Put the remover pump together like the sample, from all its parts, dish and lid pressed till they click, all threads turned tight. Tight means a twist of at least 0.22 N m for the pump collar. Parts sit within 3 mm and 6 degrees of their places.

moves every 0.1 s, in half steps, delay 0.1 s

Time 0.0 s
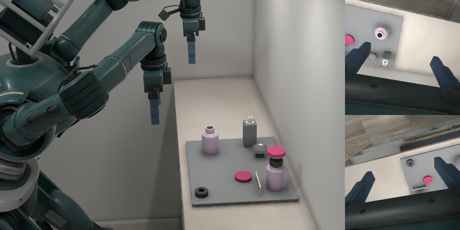C525 R482655596500600500501500600110e448612530 L508649683500600501500499600110e447606724

hold
B501502500
B504506500
B508513500
B513519500
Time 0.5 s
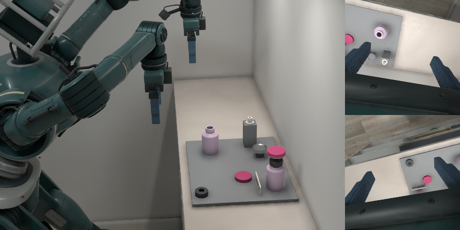C525 R482655597500600500501500600110e448612531 L509649684500600501500499600110e447606725

B516525500
B519530500
B521533500
B523535500
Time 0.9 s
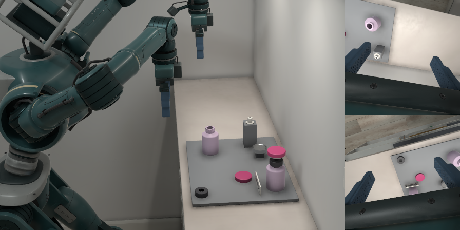C525 R490655608500600500501500600110e455612540 L516649695500600501500499600110e453606735

B524536500
B524537500
B523535501
B521533501
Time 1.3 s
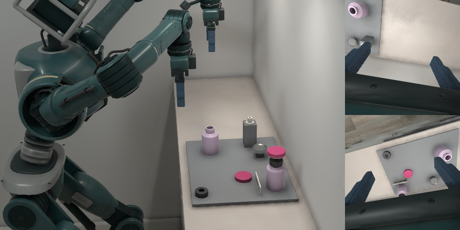C525 R500655623500600500501500600110e465612555 L526649710499600501500499600110e463606750

B518529500
B515524500
B512518500
B508512500
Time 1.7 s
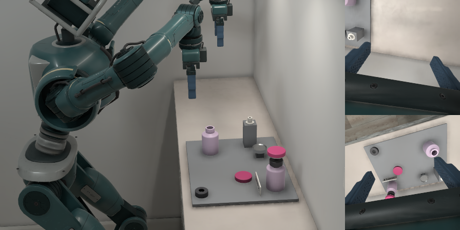C525 R507655635500600500501500600110e473612568 L533649722499600500500500600110e471606762

B504506500
hold
hold
hold
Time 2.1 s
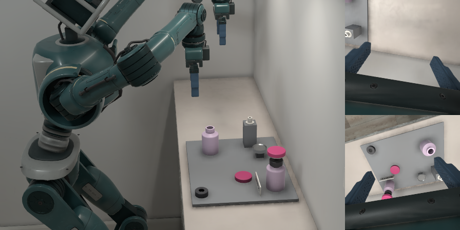C525 R509655637500600500501500600110e475612571 L535649724500600501500499600110e473606766

hold
R510508508500500500460 L495516487494490508466
R520516516500500500460 L489534470486480518500
R533524525500500500460 L485556454477472526500
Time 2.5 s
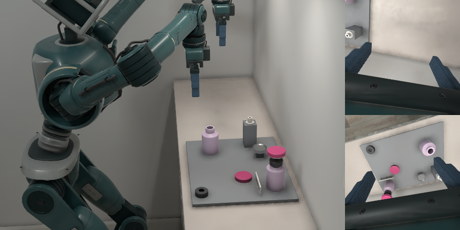C525 R510656638500600500501500600104e475613571 L534651722496600498495502600103e474606765

R540528530500500500460 L481566447470464532500
R545532535500500500460 L480570441469460534500
R550536538500500500465 L480568439467460536500e523544509
R553540541 L482568439469460536500
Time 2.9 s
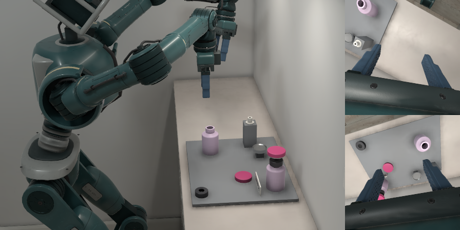C525 R518662644499600500501500600068e481615578 L530664711478594475468517593076e479614766

R555540543 L482568439467460536500
R555540543500498498500 L484568438467460534500
R555540543e529518555 L485566438469460534500
R555542543e525518556 L486564440469460536500
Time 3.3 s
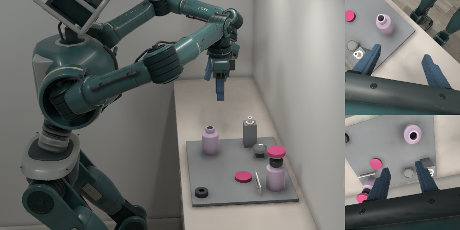C525 R530671653499600500500500600046e489619589 L526679698467578447438525574076e483625769

R555540543 L486564442467460534500
R555542543 L489564443467458534500
R555540543 L492558446469460534500e502566516
R553540541 L493546454469460534500e496560517
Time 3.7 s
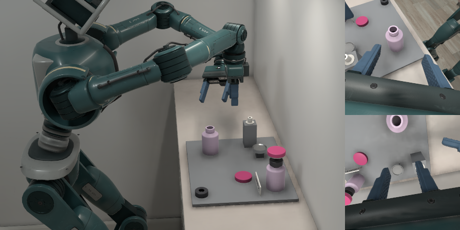C525 R541679662499600500500500600046e494624602 L524692686469555422414519547076e484638774

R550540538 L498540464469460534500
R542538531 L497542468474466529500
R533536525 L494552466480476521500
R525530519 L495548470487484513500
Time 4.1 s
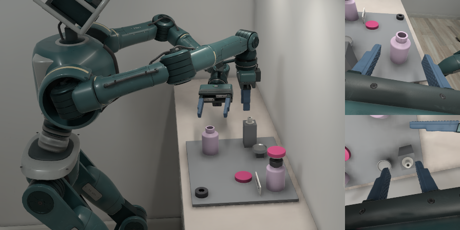C525 R550687670499600500500500600046e498631615 L522701678481532407402505521076e483651777

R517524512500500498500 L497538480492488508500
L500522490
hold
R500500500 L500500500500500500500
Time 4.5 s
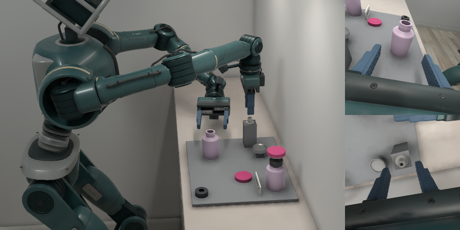C525 R553691672500600500500500600046e498635621 L522708674487526404401500514076e483660776

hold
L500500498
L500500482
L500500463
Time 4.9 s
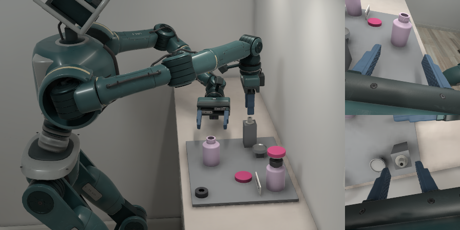C525 R553691672500600500500500600046e498635621 L522708674487526404401500514076e483660776

L500502440
L500502430e529504456
L500500436
L500500457
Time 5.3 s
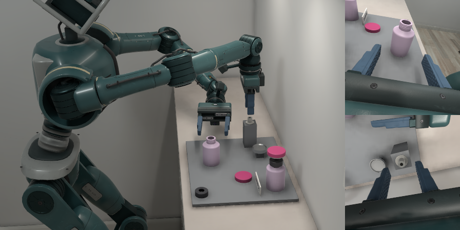C525 R553691672500600500500500600046e498635621 L522708661486526404401500514076e487662769

L499500480
L501500494
hold
hold
R501510498500500500488 L497506486
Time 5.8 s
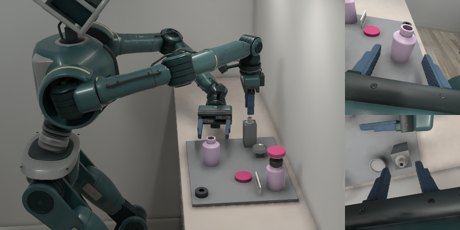C525 R553691672500600500500500600046e498635621 L522708657486526404401500514076e490662766

R501520498 L494512473
R501526498 L492516457
R501524498 L493518450
R500524498 L490516449500500502500
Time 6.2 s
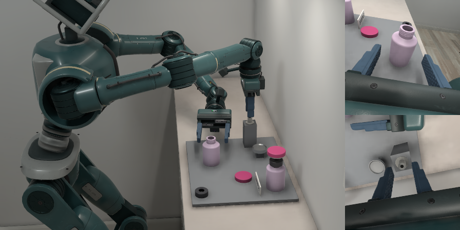C525 R554695672500600500500500600034e499637621 L521710652486526404401500514076e491664762

R500524500 L491516453
R500520500 L495510462
R500516500500500500466 L496508472500500502460
R500510500 L496504484500500502460
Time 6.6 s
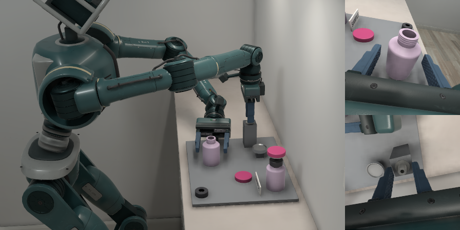C525 R554700671500600500500500600034e499639620 L519713642486526405401499514076e493668755

L498502492500500500460
L501502498500498500460
L502500500500498500460
L500500502500500500490
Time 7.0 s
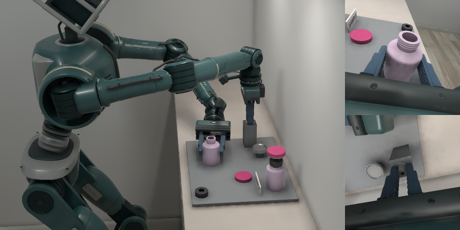C525 R554701671500600500500500600014e499640620 L519713640486526405401499514054e494668753

R500502500 L500500502500500500490
L500500500500500500490
Le503494497
L500500500
hold
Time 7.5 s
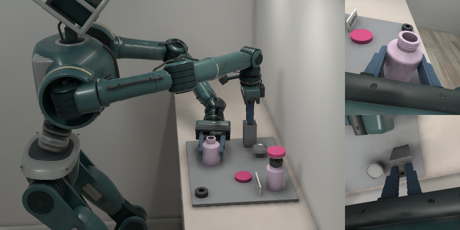C525 R554701671500600500500500600014e499640620 L519713640486526404401499514053e494668753

hold
R500484500
R500464500
R502438500
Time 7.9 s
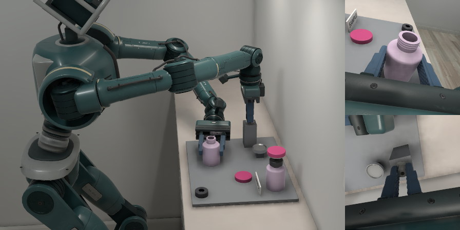C525 R554699671500600500500500600014e499640620 L519713640486526405401499514053e494668753

R500424500
R500416500
R495418495500498500500
R470436476500496500500
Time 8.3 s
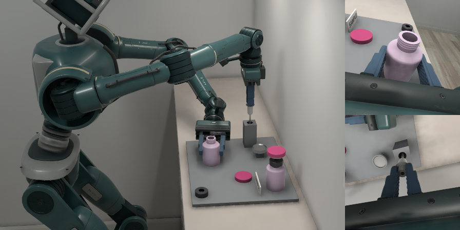C525 R554683671500600500500500600014e498633622 L519713640486526404401499514053e494668753

R444454452500492500500e487448409
R426472437500490502500
R419484435500488502500
R417492435500488502500
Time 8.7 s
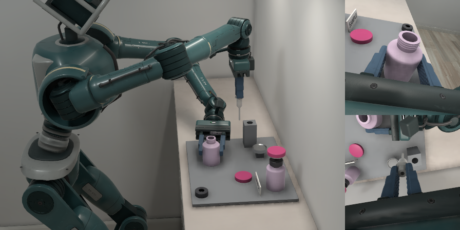C525 R542674662501600500494500600014e495624607 L519713640486526405401499514053e494668753

R419494435500488502500
R421500436500488502500
R432504444500490502500
R450512460499492502500
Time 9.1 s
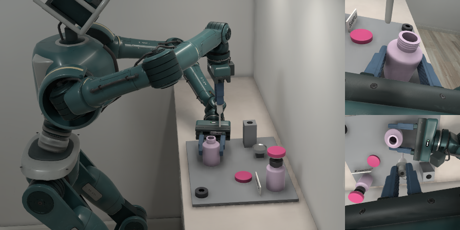C525 R526673648501600500486500599014e488621586 L519713640486526405401499514053e494668753

R470516476
hold
R497506497
hold
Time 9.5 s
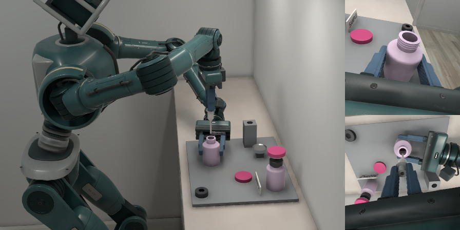C525 R520676644500600500483500599014e485622578 L519713640486526405401499514053e494668753

hold
R500518500e500500498
R500536500
R498552500
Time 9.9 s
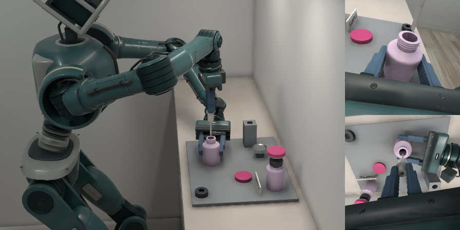C525 R520678644500600500483500599014e485622578 L519713640486526405401499514053e494668753

R499558502
R500562500502500500500
R500560500
R500552500
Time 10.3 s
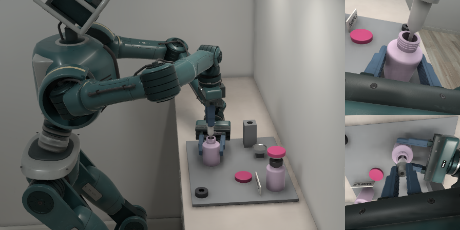C525 R520690644500600500483500599014e487626577 L519713640486526404401499514053e494668753

R500542500
R500532500
R500522500
R500512500e500498502
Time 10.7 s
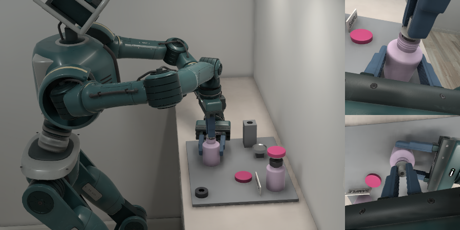C525 R521698644500600500483500599014e488631577 L519713640486526405401499514053e494668753

hold
hold
R500500500500498500520
hold
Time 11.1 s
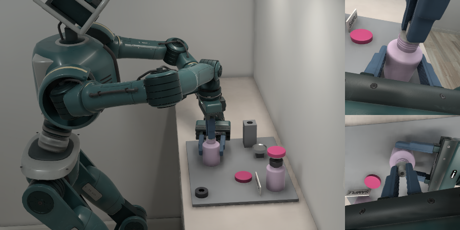C525 R520699644500600500483500599014e488631578 L519713640486526405401499514053e494668753

R500500500500500500500
hold
hold
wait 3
R500482500
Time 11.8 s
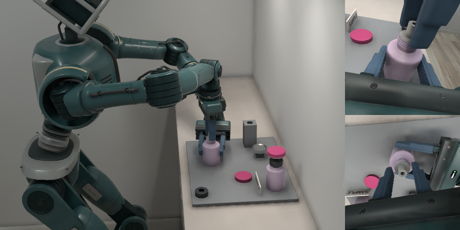C525 R520699644500600500483500599034e488631578 L519713640486526405401499514053e494668753

R499464496500500500520
R494454475
R488462449
R485490426
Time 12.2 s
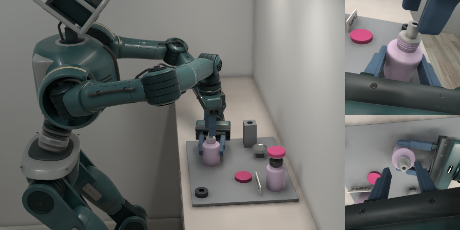C525 R520693642500600500483500599048e486628576 L519713640486526404401499514053e494668753

R479522410
R478544406e449526430
R479548408e446526435
R479550408e443530439
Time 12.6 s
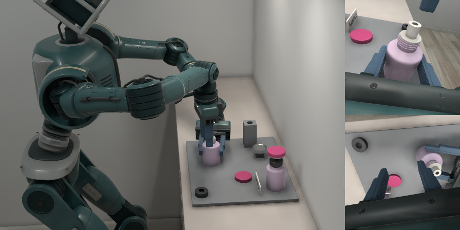C525 R516696625501600501483500599054e477632562 L519713640486526405401499514053e494668753

R479550410e442536444
R481550416e444534452
R483548428e450526462
R488544449
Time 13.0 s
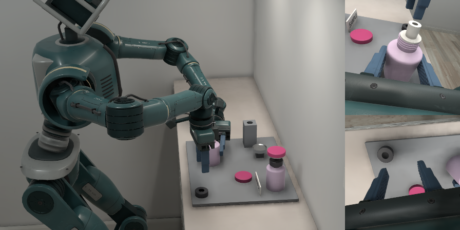C525 R512706607501600501483499599054e465638550 L519713640486526405401499514053e494668753

R495532470
R497516488
R499506496
hold
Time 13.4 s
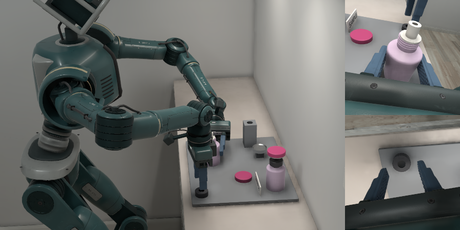C525 R511713599500600500483500599054e460641546 L519713640486526405401499514053e494668753

R500500500500500502500
R500500500
hold
R500502500
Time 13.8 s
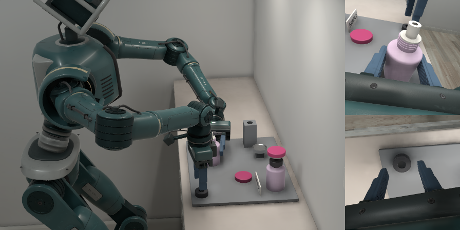C525 R510713599500600500483499599054e460642546 L519713640486526405401499514053e494668753

R502512500
R502524500
R502530500
R502528500
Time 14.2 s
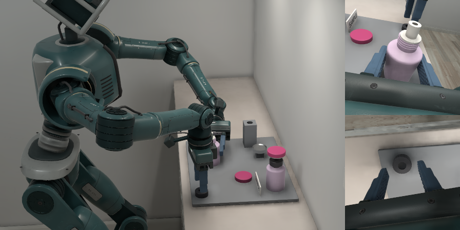C525 R511716599500600500483500599054e461642546 L519713640486526404401499514053e494668753

R502526500
R500520500500500498460
R498514500500500500460
R500506500500500500460
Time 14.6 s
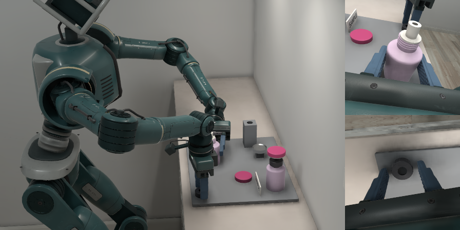C525 R511721599500600500483500599050e462644547 L519713640486526405401499514053e494668753

R502502500500500500460
hold
hold
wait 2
R500482502500498500500
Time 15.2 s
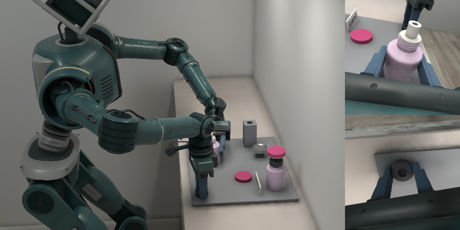C525 R511722599500600500483500599037e462644547 L519713640486526405401499514053e494668753

R501460506500494500500
R506438525500490500500
R508430545500488500500
R515432564500478500500e541462534
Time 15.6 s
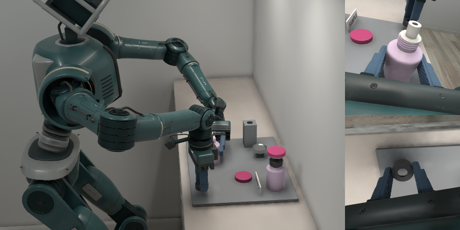C525 R512715601500600500479500598037e462642547 L519713640486526405401499514053e494668753

R516440576500470500500
R518444588500470500500
R519446592500474500500
R522448595500474500500
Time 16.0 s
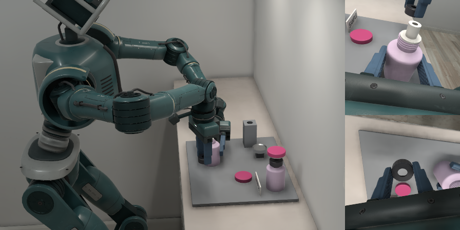C525 R515701616500600500462500592037e472635556 L519713640486526404401499514053e494668753

R522452594500474500500e554468572
R518462588500474500500e547474569
R515476574500474500500e536482559
R510502553502480500500
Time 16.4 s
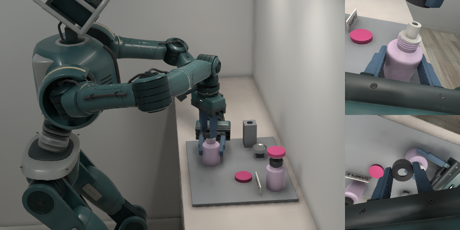C525 R519691636500600500445500584037e483629570 L519713640486526404401499514053e494668753

R508522535502486500500
R504530518
R501524506
R500520500
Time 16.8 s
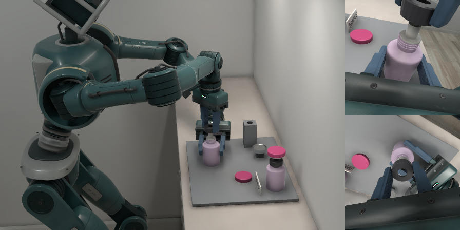C525 R520694644500600500436500577037e488630577 L519713640486526405401499514053e494668753

R500518498
R500512498
hold
R500502500
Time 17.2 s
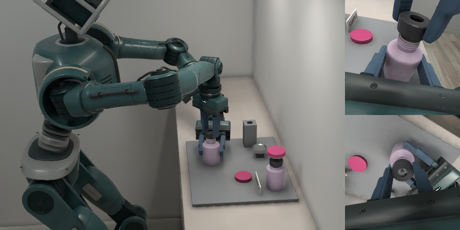C525 R520697644500600500436500577037e488631577 L519713640486526404401499514053e494668753

hold
hold
hold
R500502500
R502506500
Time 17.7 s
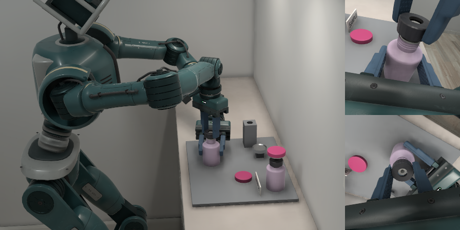C525 R520698644500600500436500577037e488631577 L519713640486526405401499514053e494668753

R502508500
R502508500
R500508500
R500508500
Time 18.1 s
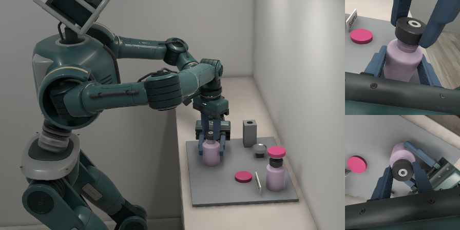C525 R521699644500600500436500577037e489632577 L519713640486526405401499514053e494668753

hold
hold
R498500500
R498498500
hold
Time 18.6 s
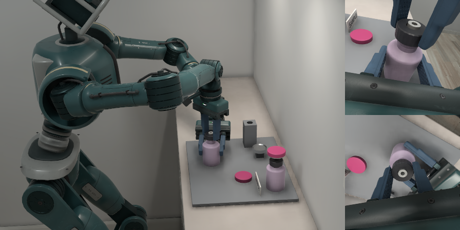C525 R521700644500600500436500577037e489632577 L519713640486526405401499514053e494668753

R500496498
hold
R500498500
hold
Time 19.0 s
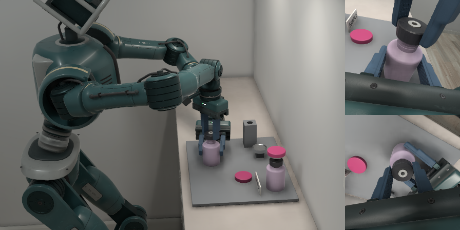C525 R521699644500600500436500577037e488632577 L519713640486526405401499514053e494668753

hold
hold
hold
R500504500
R500508500
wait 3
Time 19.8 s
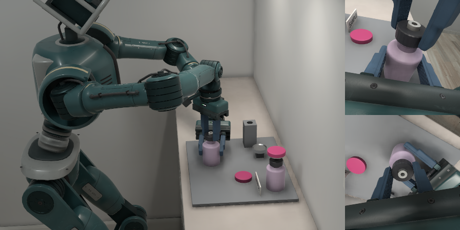C525 R521700644500600500436500577037e489633577 L519713640486526405401499514053e494668753

R500502500
R500506500500502500500
R500506500500522500500
R500502500500548500500
R500502500500578500500e499488504
